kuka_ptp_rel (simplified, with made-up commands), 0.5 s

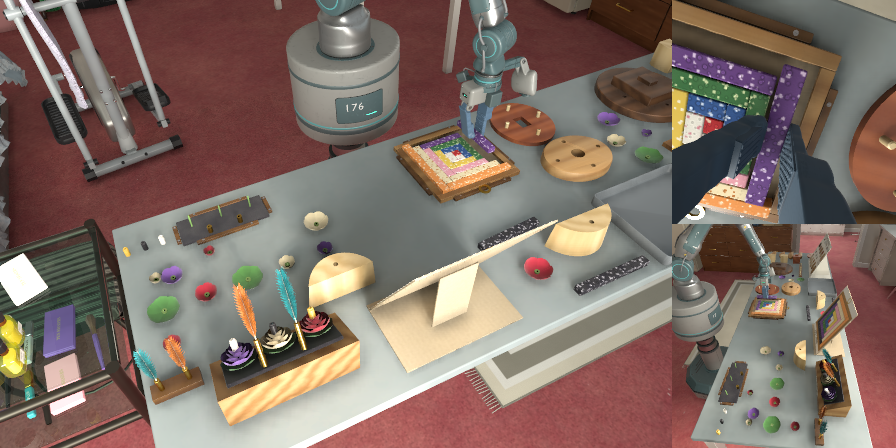R joints -31 36 118 -3 26 24, 436 220 52, 1 0 -100, -15 99 0, 18. Torso joints 161. Base. Camera 1384 -395 860, -67 15 -73, 27 96 -5

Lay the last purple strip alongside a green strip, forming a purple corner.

PTP_REL {A1 0.48, A2 3.02, A3 -1.23, A4 -0.19, A5 -1.80, A6 -0.27}
GRIP(12.8)
